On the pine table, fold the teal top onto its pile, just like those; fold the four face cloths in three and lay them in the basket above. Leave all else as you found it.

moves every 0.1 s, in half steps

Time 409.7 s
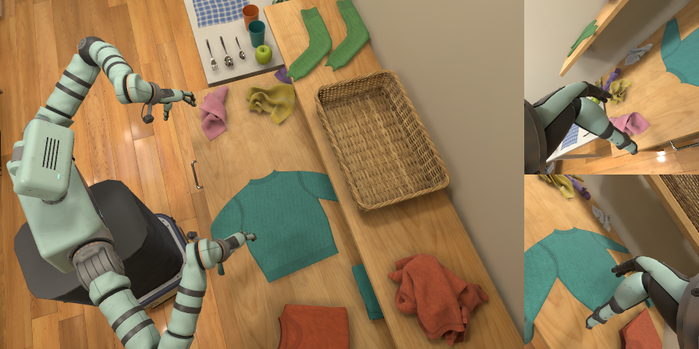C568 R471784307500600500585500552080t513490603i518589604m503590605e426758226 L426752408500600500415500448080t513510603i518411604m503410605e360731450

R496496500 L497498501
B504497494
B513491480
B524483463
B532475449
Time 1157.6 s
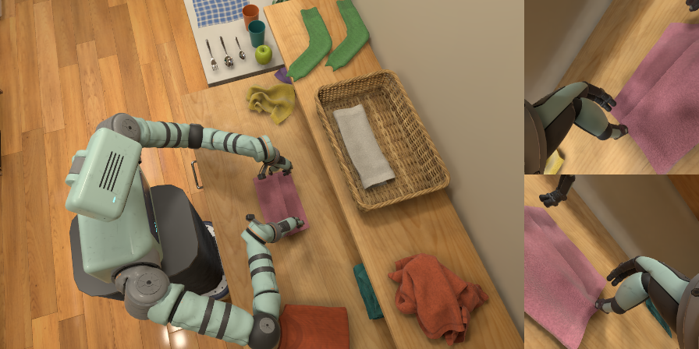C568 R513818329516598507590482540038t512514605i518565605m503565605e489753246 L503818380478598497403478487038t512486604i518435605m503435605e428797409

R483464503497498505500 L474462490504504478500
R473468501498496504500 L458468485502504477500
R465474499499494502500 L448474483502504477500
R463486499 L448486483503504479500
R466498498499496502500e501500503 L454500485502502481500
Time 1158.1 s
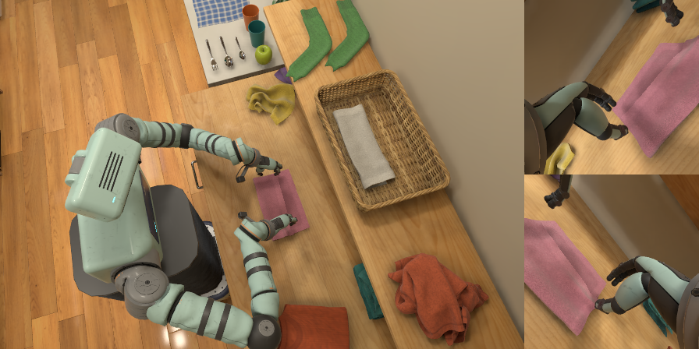C568 R506811329513599507589485543038t512514605i518565605m503565605e490749245 L493811377500600500400500491038t512486604i518435605m503435605e416803412

R469512497500496500500e501506503 L459512488501502483500
R469520497501496498500e497518501 L463520490500502485500
R471524496 L467524489500502487500
R476524495501498498500 L471524491501502489500
R483514499 L482516496501502494500
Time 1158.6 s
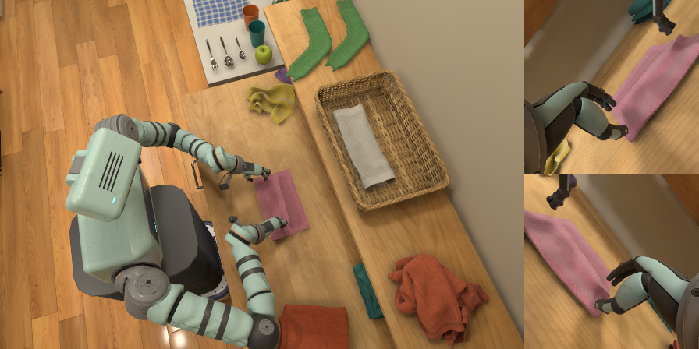C568 R499816328514599507587485546038t512514605i518565605m503565605e489754245 L485816374514599501401514492038t512486604i518435605m503435605e403807416

R494502499
hold
R498498499
R498498499
R498504499 L498504499
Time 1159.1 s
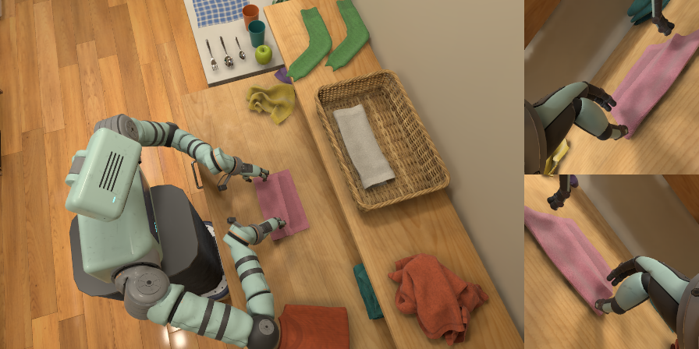C568 R497818328514599508587484546038t512514605i518565605m503565605e489755245 L484818374515599501401516493038t512486604i518435605m503435605e401807416

R498512499 L498512499
R499516502 L498516499501500498500e497496507
R499518502501500498500 L498518499
R500520500 L500520500
R500520500 L498520499
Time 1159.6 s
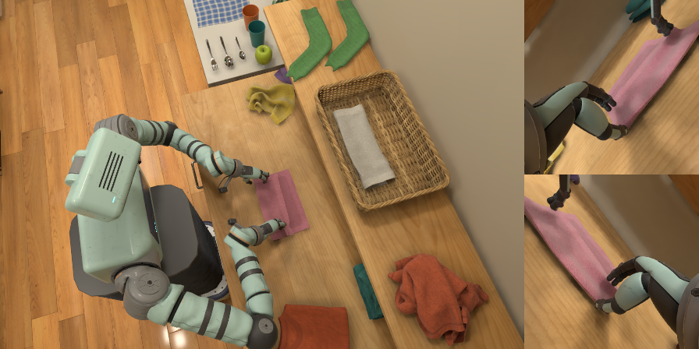C568 R498823328514599508587484546038t512514605i518565605m503565605e488759245 L484823374516599501402516493038t512486604i518435605m503435605e400806417

R500520500 L498520499501500498500
R497520501501500498500 L498520499
R497516501 L498518499
R500514500 L498514499
hold
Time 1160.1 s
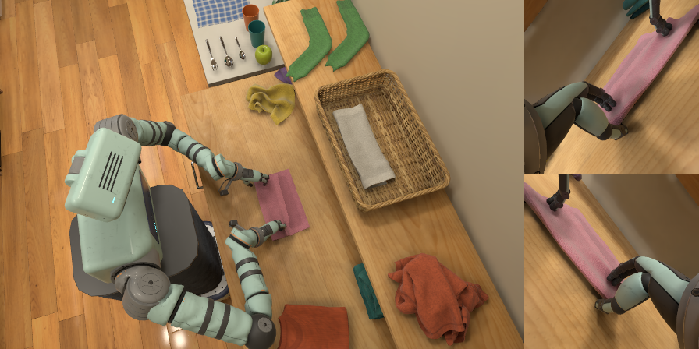C568 R498828328515599508587483546038t512514605i518565605m503565605e487763246 L484828374517599502402517493038t512486604i518435605m503435605e398807418

hold
L500500500
Rt500499500
R500500500501500498500t500503500i500498500m500497500 L500500500499500497500t501497500i500502500m500503499
R500500500503500495500t500506500i500495500m500495500 L500500500500500496500t500495500i500505500m500505500
R500502500503500493500t500505500m500495500 L500502500502500492500m500505500
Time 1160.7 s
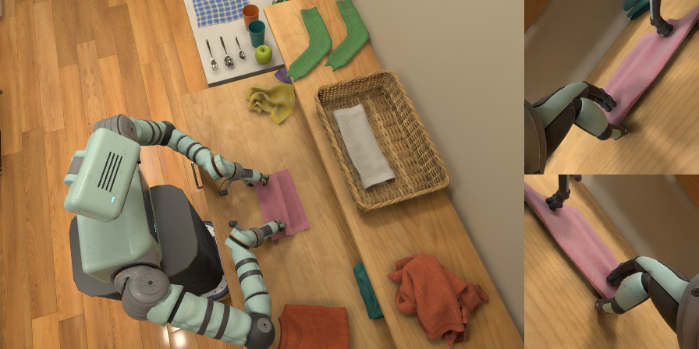C568 R498828328516598509587481546034t512515605i518563605m503563605e487763245 L484828374518598501402518493035t512485604i518437605m503437605e397807418

R500502500504500491500t500505500i500495500m500495500e497506501 L500502500501500489500i500505500m500505500
R500502500504500491500t500504500i500495500m500494500 L500502500501500489500t500496500i500505500m500505500
R500504500504500491500t500504500i500495500m500494500 L500504500500500491500i500505500m500505500
R500504500504500491500t501504500i500495500m500494500 L500504500500500491500t501496500i500505500m500505500
R502504501504500491500t501504500i500495500m500494500 L502504501501500489500i500505500m500505500
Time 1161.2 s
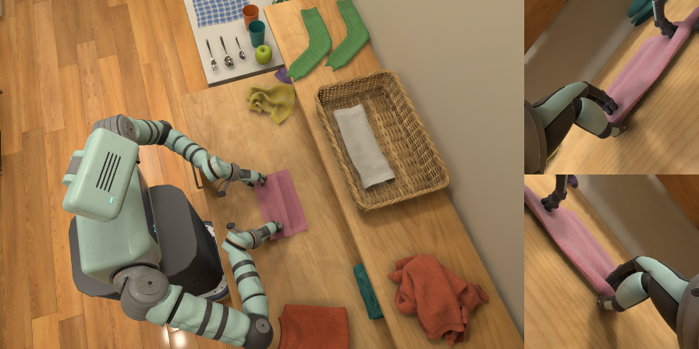C568 R498828328524596513585473546021t512521604i518555605m503554606e486765245 L484828373526596501404526493023t512480604i518445605m503445605e394807419

R504504502504500491500t501504500i500495500m500494499 L502504501501500489500t501497500i500505500m500505500
R502504501504500491500t500504500i500495500m500494499 L502506501502500490500t500497501i500505500m500505500
R500506500506500492500t500504500i500495500m500494499 L502506501502500490500i500505500m500506500
R501506498506500492500t500503500i500494500m500495500 L500506500501498489500t500497501i500505500m500506500
R503504499504500491500t500503501i500494500m500495500 L502506501501498489500t500497501i500505500m500506500
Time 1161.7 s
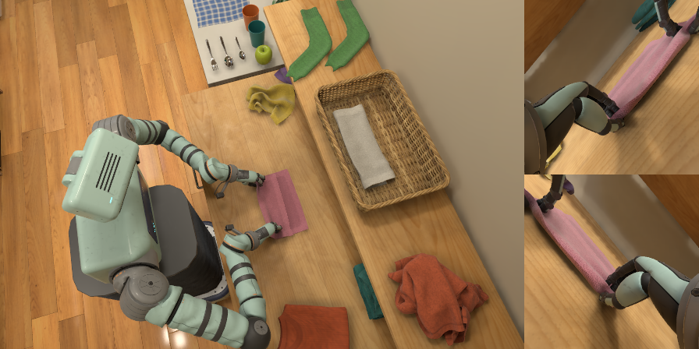C568 R498828329531594517582465544008t513527604i518548606m503547605e484768244 L484828373535594502407535493009t513474604i518452606m503452606e391807419

R504504502504500491500t500503501i500493500m500494500 L504506502500500491500t500496500i500506500m500507499
R504506502504500491500t500504500i500493498m500494499 L504506502502500492500t500495500i500506499m501507499
Rt500501500i500492498m500493499 L502506501t500498500i500507498m501508499
Rt500507498i499494498m500496498 L502506501501500498500t500495499m501505498e502498505
Rt501516495i498489496m501493496 Lt501485495i499512495m500508495
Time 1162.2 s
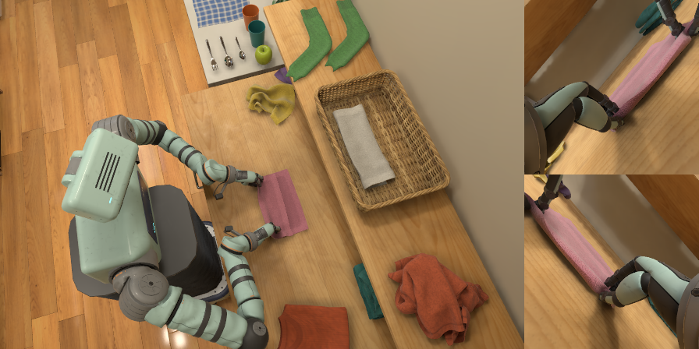C568 R498828329536591519580459544004t513527605i519544606m503543607e483770243 L485828373540591503409541493004t513472605i518455606m503455608e390807419

R503508499t502526490i497483492m501490494 Lt502476490i498518492m501511493
Rt503528488i498482491m501489494 Lt502474489i497519491m501512493
hold
hold
hold
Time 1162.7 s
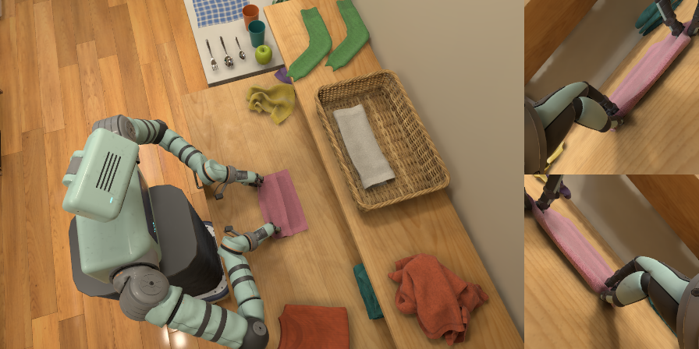C568 R498828329536591519580459544001t512529605i518543606m501543606e483770243 L485828373541591503409541494002t514471605i518456606m505456606e390807420

R504492500499502502500 L504492502499500502500
R504478500e509482500 L505476503
R504464500498500504500 L505464503501498503500
R502456501 L504456502500500504500
R502452501497500501500 L504452502500500504500
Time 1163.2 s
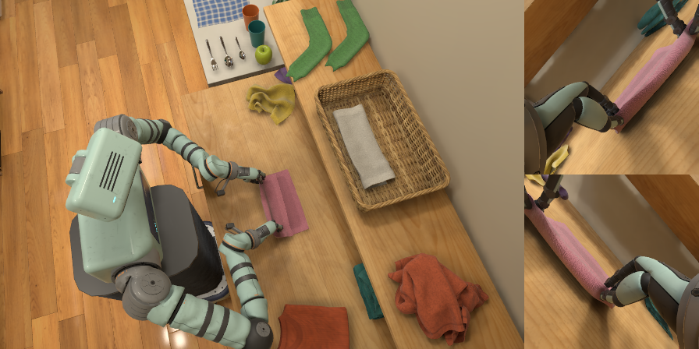C568 R500821329534592518582462544001t512529605i518543606m501543606e485766243 L486821374538593503408538494002t513471605i518456606m504456606e393807420

R504452502497500503500 L506452501
R508452502498500504500e512462499 L511452501499500502500e533494500
R513448501498500504500e512458499 L514450502498500504500
R515448500e511458496 L514448502500500504500
R515448500499500502500 L515446500
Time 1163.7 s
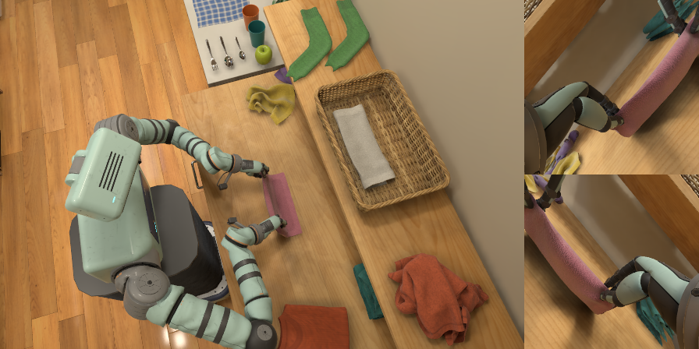C568 R503808329531594516583465544001t512529605i518543606m501543606e488756242 L490808374535594502406535493002t513471605i518456606m504456606e402805419

R515448500 L515448500
R513446501 L515448500
R513448501 L515448500
R514450502e503460497 L514448502
R514452502501500498500 L514452502
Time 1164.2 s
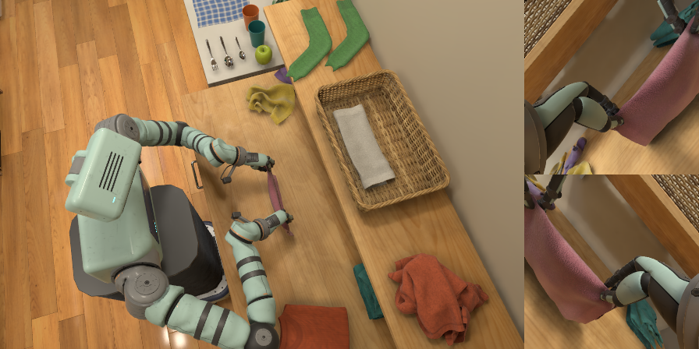C568 R508794330531594516583465544001t512529605i518543606m501543606e489745240 L495794375535594502406535493002t513471605i518456606m504456606e412803415

R513454500 L513454501501500498500
R511456501501500498500 L511456501500500496500
R511458501502500496500 L511458501e529484498
R511462501502500496500 L511462501502498496500e529484500
R509468500 L509468500
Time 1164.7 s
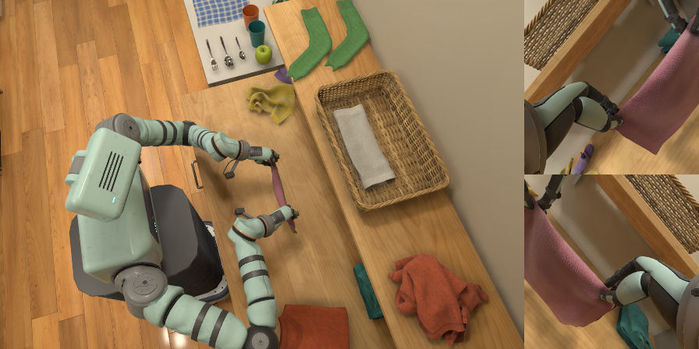C568 R511783330533593517582463544001t512529605i518543606m501543606e488738239 L499783375537593503407537493002t513471605i518456606m504456606e421799413

R504480500501500498500 L504480500499500497500
hold
hold
hold
hold
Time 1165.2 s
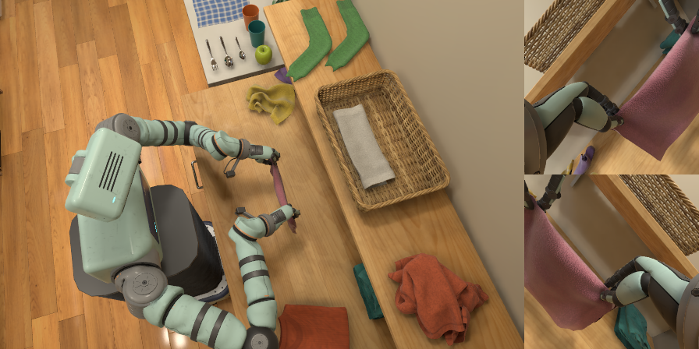C568 R512782330533593518582462544001t512529605i518543606m501543606e488737239 L499782375538593503408538493002t513471605i518456606m504456606e422799413

hold
hold
hold
hold
hold
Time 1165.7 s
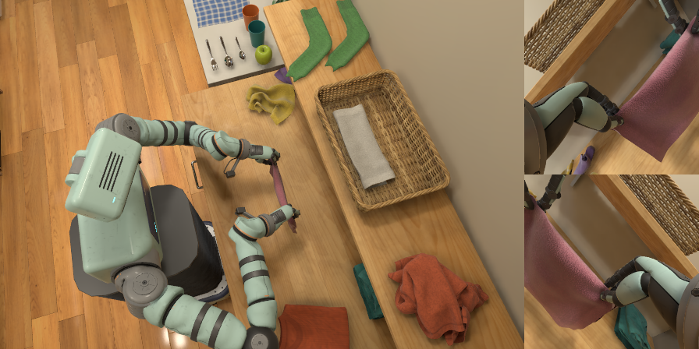C568 R512782330533593518582462544001t512529605i518543606m501543606e488737239 L499782375538593503408538493002t513471605i518456606m504456606e422799413

hold
hold
hold
hold
hold
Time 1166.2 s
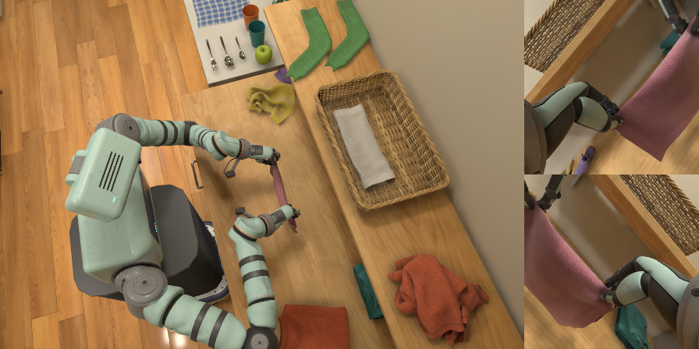C568 R512782330533593518582462544001t512529605i518543606m501543606e488737239 L499782375538593503408538493002t513471605i518456606m504456606e422799413

hold
hold
hold
hold
R498494499 L497494501
R501476498502500496500 L500476500500500496500
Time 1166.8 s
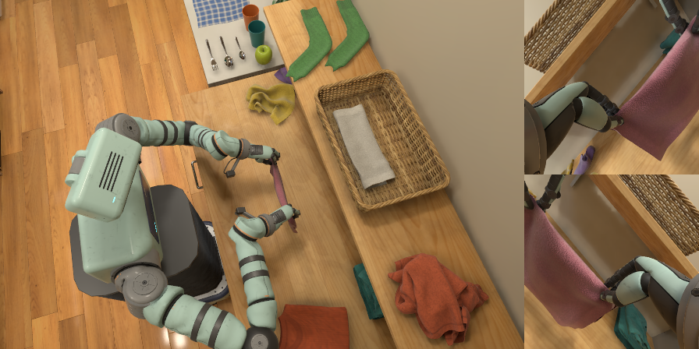C568 R512781330533593518581462544001t512529605i518543606m501543606e488737238 L499781375538592503408538493002t513471605i518456606m504456606e422799413

R505454498503500493500 L503454497502500492500
R505444498505500489500e495472491 L506444496501500489500
R505442498505500489500 L507442499501500489500
R507440499505500489500 L507438499501500487500
R510436498507500490500 L507436499501500487500
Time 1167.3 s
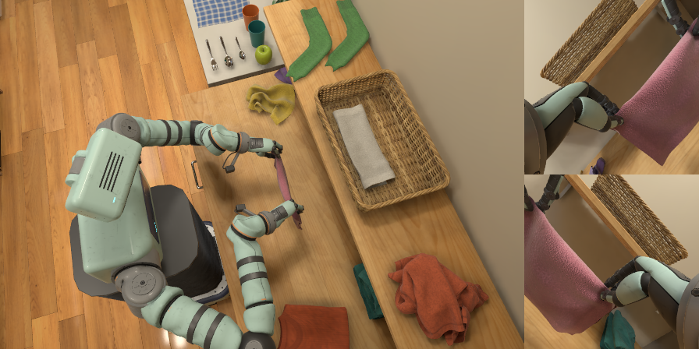C568 R515766329542588522578453542001t512529605i518543606m501543606e487730236 L502766375547588503412547493002t513470605i518456606m504456606e430794411

R508434497507500490500 L507434499501500487500
R507430499505500489500 L507432499501500487500e535466501
R506430501505500489500 L507428499501500487500
R508426502506500487500e492472494 L508426502501500487500
R508424502508500488500e493470497 L507424503500500485500
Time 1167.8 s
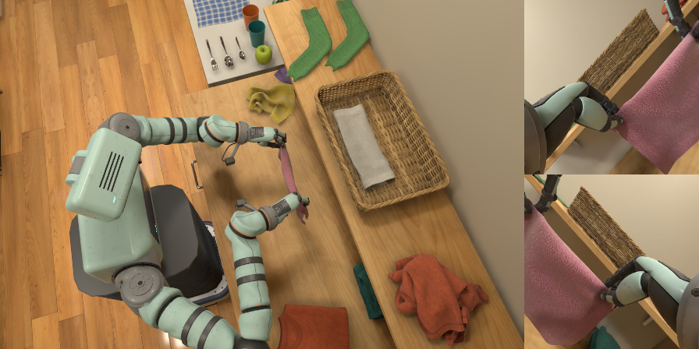C568 R518747329550582527572443539001t512529605i518543606m501543606e484722234 L505747374557582504418557494002t514470605i518456606m504456606e440785409

R507424503508500488500e491472496 L507424503500500485500
R507422503506500487500 L505420503502500486500
R507418503507500485500 L505418503502500486500
R507414503507500485500 L507416503500500485500
R507414503509500486500 L507414503500500485500
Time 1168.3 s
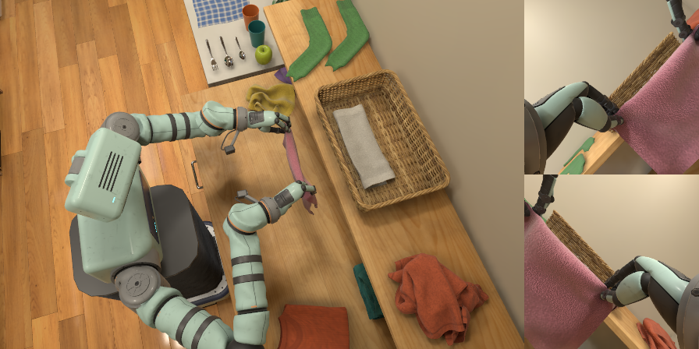C568 R521727330559574532565433536001t512530605i518543606m501543606e482715233 L508727375566575505425566495001t514470604i518456606m504456607e448773408

R507414503508500488500 L506412505501500483500
R507412503506500487500e493474506 L506412505501500483500i498520491
R509412504506500487500e493472510 L508414506500500485500
R511412505506500487500 L511414505501500487500
R515408507507500490500 L515408507501500487500m500512494e515430505
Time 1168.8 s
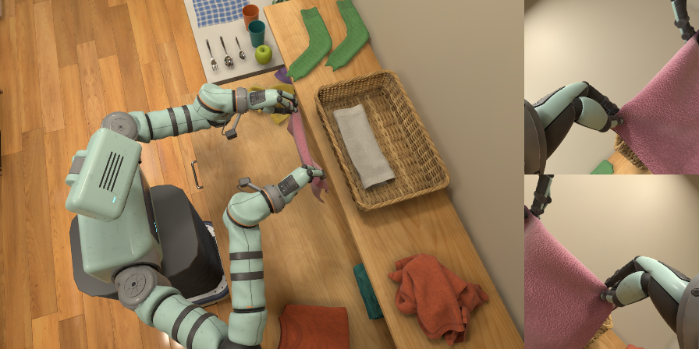C568 R525701331567565536557424531000t512530604i518543606m501543606e480708235 L512701376576565505435576496001t514470605i518456606m505456607e455757408

R517406506507500490500 L516406508501500489500e513428506
R519402507505500489500 L518402508501500489500e510426502
R523406508504502491500 L521404507501500489500e507428499
R526426510503500493500 L526424510501500489500
R533448511503500493500 L532448512
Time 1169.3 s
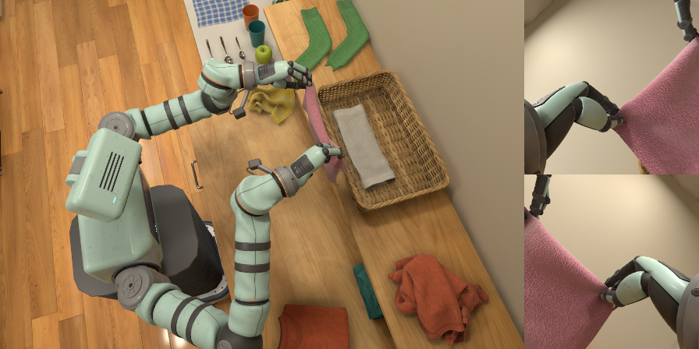C568 R532678334572558538551419528000t512530604i518543606m501543606e480702242 L520678379581559506442581496001t514470605i518456606m507456607e458737408

R544470514 L543472516501500494500
R553488518502500496500 L553490518
R563496520502500496500 L563498520500500496500
R568496520e517510539 L567496522
R566496519e514504542 L565496521
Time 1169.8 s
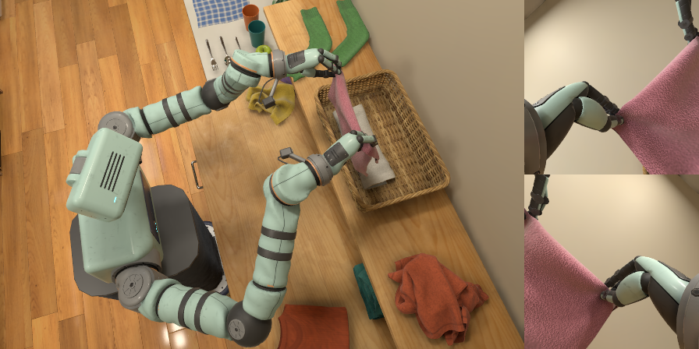C568 R550676339573557539550418527000t512530604i518543606m501543606e484703251 L537676384582557506443582496001t514470605i518456606m507456607e457732408

R560498519e512506541 L560498519
R556500517 L554500516
R552502517500500500500 L552504515500500500500
R546506515499500502500 L546508515499500502500
R539510511498500504500 L539510511500500504500
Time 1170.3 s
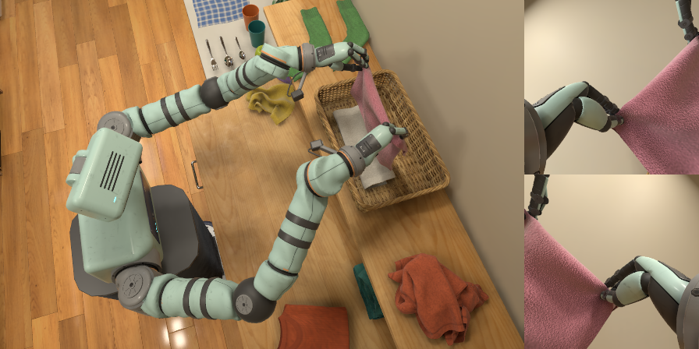C568 R564677343572558539551418527000t512530604i518543606m501543606e487704262 L551677388582557506443582496001t514470605i518456606m507456607e458726405

R531514510497500505500 L529514509499500506500
R521516507497502505500 L521518507499500506500
R515522507497502507500 L517524506500500509500
R513528506494500508500 L515528505499500511500
R512532503494500508500 L510530502499500511500
